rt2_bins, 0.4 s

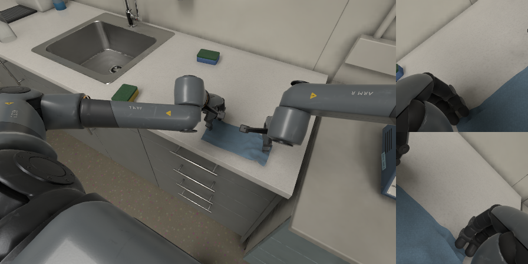R 551 39 20, 0 -4 -100, 99 17 -1, 38, tips 17 20 123, 26 74 124, 6 74 124, -13 40 67. L 544 223 23, -1 -6 -100, -100 0 1, 38, tips 17 -20 124, 26 -74 125, 6 -74 125, -13 -40 67. Camera 115 38 554, 53 31 -79, 50 -87 0

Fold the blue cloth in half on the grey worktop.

0 128 128 125 128 128 128 154 128 128 128 128 128 128 128 128 128 128 128 128 128 128 126 128 128 128 154 128 128 128 128 128 128 128 128 128 128 128 128
